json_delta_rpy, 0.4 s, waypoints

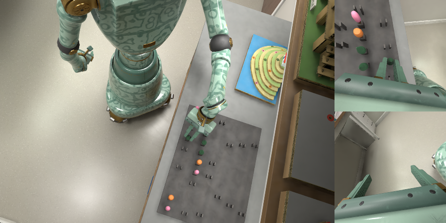R -215 -260 529, -81 25 -53, 53 71 -47, 110. L 591 -6 890, 22 -43 -87, -89 -45 0, 19. Base. Camera 759 -320 1945, -27 24 -93, 42 90 11

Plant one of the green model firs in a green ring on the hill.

{"right": {"position": {"x": -0.1, "y": 0.1, "z": 0.0}}, "left": {"position": {"x": 0.4, "y": 0.3, "z": 5.3}, "rotation": {"roll": 0.0, "pitch": -0.1, "yaw": 0.0}, "grip": 0.15}}
